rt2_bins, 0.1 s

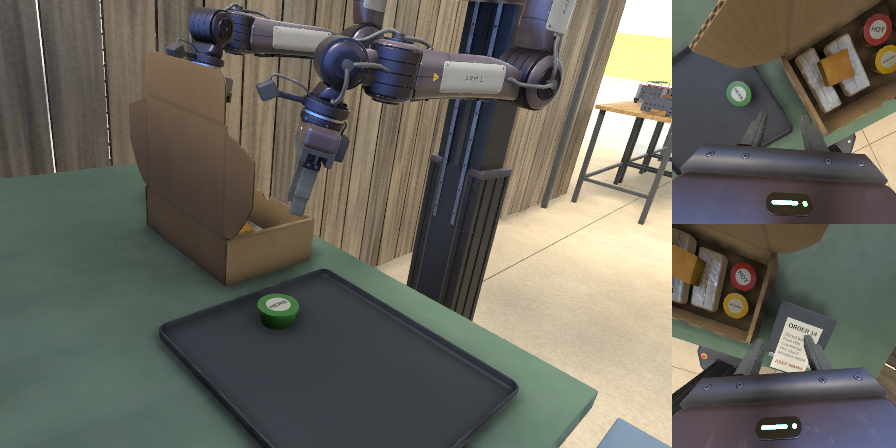R 486 -232 155, 19 9 -98, 54 -84 2, 56. L 477 145 145, 19 -8 -98, -47 -88 -2, 47. Base. Camera 866 729 408, -58 -72 -39, -80 58 11

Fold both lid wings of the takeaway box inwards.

0 141 126 130 128 129 143 142 130 131 131 129 129 116 153 128 128 128
